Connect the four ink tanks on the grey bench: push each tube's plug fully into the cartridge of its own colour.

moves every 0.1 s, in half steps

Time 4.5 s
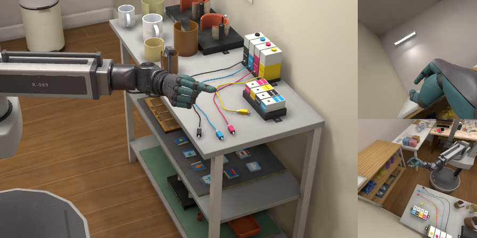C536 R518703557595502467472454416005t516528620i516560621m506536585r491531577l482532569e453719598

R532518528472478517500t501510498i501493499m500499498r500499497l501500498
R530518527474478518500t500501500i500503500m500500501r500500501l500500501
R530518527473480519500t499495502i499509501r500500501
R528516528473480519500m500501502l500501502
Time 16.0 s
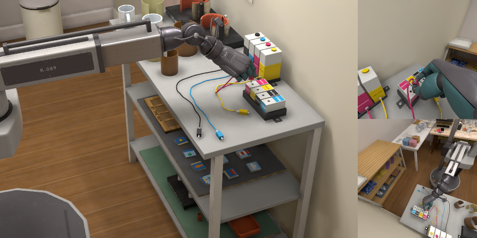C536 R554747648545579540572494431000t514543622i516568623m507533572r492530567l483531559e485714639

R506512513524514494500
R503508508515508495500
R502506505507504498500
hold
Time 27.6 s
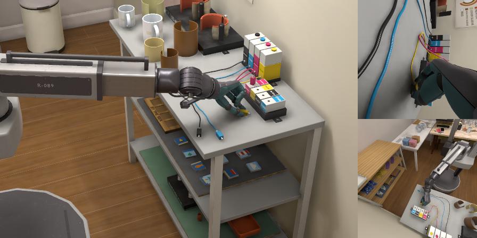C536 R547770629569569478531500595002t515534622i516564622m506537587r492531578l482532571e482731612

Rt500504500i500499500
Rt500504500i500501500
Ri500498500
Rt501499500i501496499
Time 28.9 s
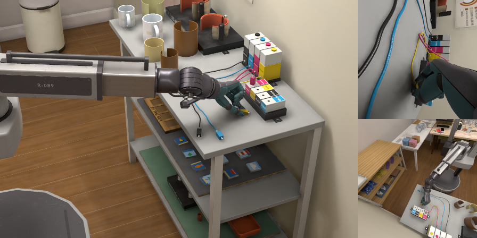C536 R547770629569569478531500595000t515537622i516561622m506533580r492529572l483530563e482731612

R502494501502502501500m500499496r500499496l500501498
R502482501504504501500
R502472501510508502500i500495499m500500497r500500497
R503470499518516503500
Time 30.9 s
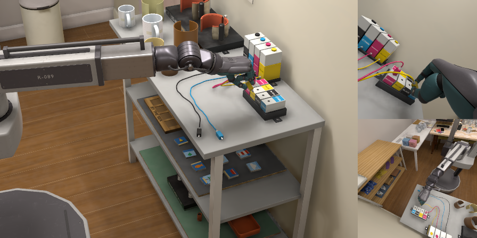C536 R552747633545589506586455523000t515537622i516562622m507533574r492529568l483531560e481716618

R509490506528526505500
R509492506528526505500
R510494506529526507500
R510496506529526507500
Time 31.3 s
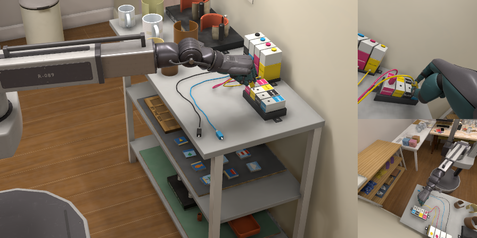C536 R553745634543589515590456500000t515537622i516562622m507533574r492529568l483531560e482715621

R508498507528526507500
R508500507528526507500
R508500507530526505500
R508500507530526505500
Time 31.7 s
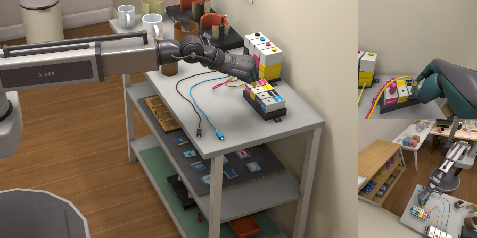C536 R555745636543586526589463475000t515537622i516562622m507533574r492529568l483531560e483715624

R508502507528526507500
R510504508528526507500
R510506508529526507500
R507508509529526507500
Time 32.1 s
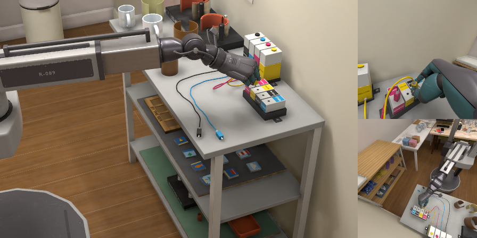C536 R557745638546581537583477449000t515537622i516562622m507533574r492529568l483531560e485715628

R507510509528524507500
R507510509528524507500
R506510507528524507500
R504510506524522505500
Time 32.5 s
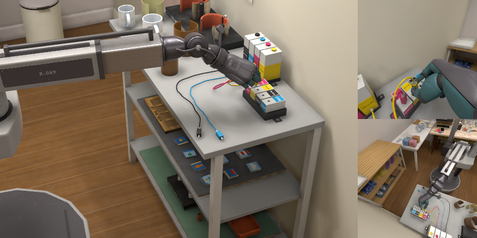C536 R558747641549575544573492432000t515537622i516562622m507533574r492529568l483531560e486716631

R504508506516514504500
R504506506507508503500
R503504503504504501500
hold
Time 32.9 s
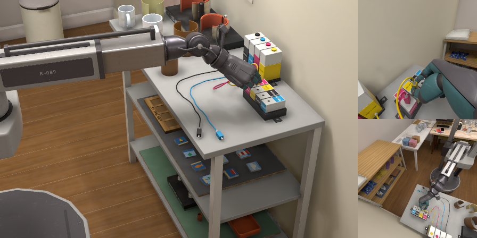C536 R559748642552572546567499426000t515537622i516562622m507533574r492529568l483531560e487717633

hold
hold
R503506499
R505512498502500501500
R508514497
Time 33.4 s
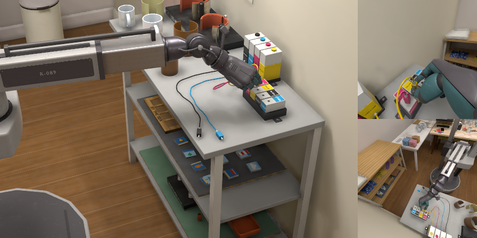C536 R559750642552572547567500426000t515537622i516562622m507533574r492529568l483531560e488718633

R507512498
R504510500
R501508498
hold
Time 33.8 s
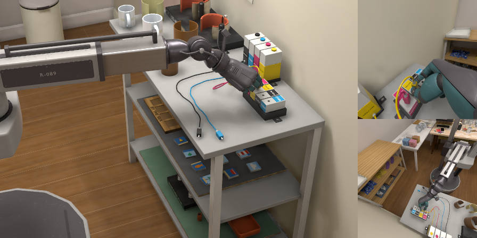C536 R560751642552572547567500426000t515537622i516561622m507533574r492529568l483531560e489720632

Rt501509497i501494499m500500499r500501498l501500500
Rt501511496i501492498m500500498r500500497l501500499
Rt501512496i501491498m500500497l501500498
R502504501t502515493i502486496r499500497
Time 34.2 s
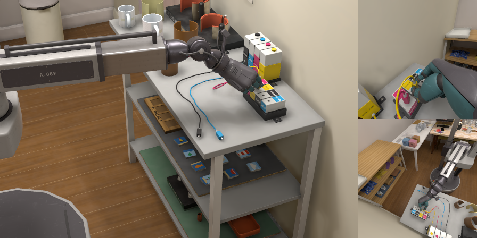C536 R560752641552572547567500426000t515538622i516562622m507533573r492529567l483531559e489720632

R501506503t503523489i504476492m500500499
R500510504t503525487i505472490m500500499r499501498
R499514502t503525487i504472489r500500498
R501516503
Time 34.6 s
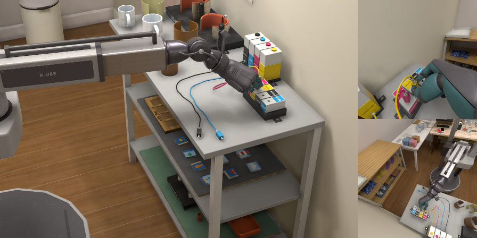C536 R559753642552571547567500426000t515539621i517562622m507533571r492529565l483531557e488721633

R501518503m500500499r500500498
R500522504
R500524504
R502522507
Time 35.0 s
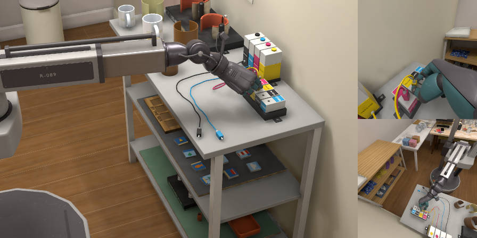C536 R559754642552571547567500426000t516540620i518563623m507533570r492529565l483531557e488722633

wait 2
R502518505
hold
Rt501517492i501477492l501500500
R503514503t500506498i500492498r500500499l500500499
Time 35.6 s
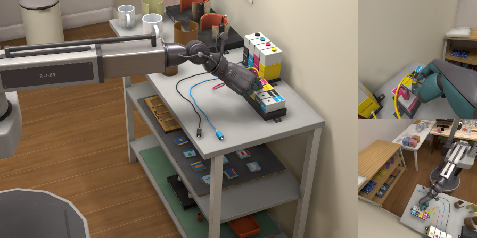C536 R559755642552571547567499426000t517542620i518564623m507533570r492529565l483531557e488723633

R502510501t500499500i501500500r500500501l500500501
R503506499i501500500r500500501l500500501
R503498499t500499500r499500500
Rt500499500i500499500r500500499
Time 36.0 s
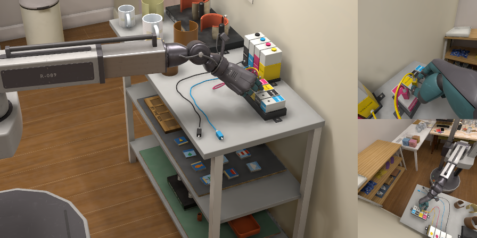C536 R559755642552572547567500426000t517540620i518566623m507533570r492529566l483531557e488723633

Rt500498500i501501500
R503500497
hold
Rt500499500i499500500m500500502r500500501l500500501
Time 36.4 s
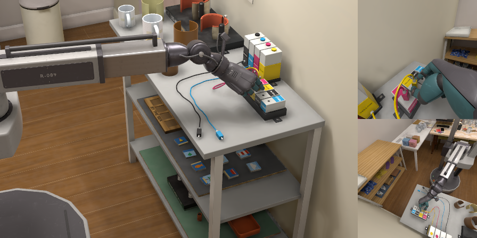C536 R560755642551572547567500426000t516537620i519567623m507533570r492529565l483531557e488722633

R500498496t500499500i499499500
R492490488i499498500
R483480483500498500500i500497500
R475476477491496505500
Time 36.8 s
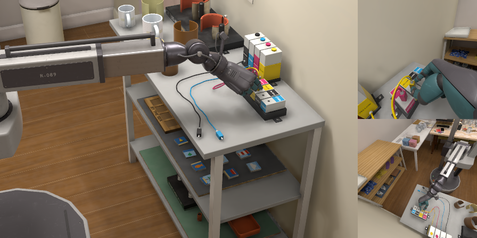C536 R558753640551572547568500426000t516536620i518565623m507533572r492529566l483531558e486720631

R470476473481492510500t499495501i499500500m500501507r499501505l500500502
R468478472471488512500t499494501i498501500m500502510r499501506l500501509
R465484473468486515500t499495501m500502511r499502508l500501507
R465486473466486516500t499493501i498504500m500502508r500501503
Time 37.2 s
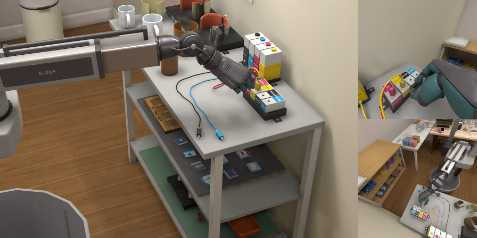C536 R550749634541583537573494432003t515531621i516565623m507534581r492530573l482531564e482713628

R463488473466486516500t500494501i499505500r500501503l500501502
R462492472466486516500m500501503r500501503l500501502
R460494471466486516500l500501502
R460498471466486516500t500499500l500501504
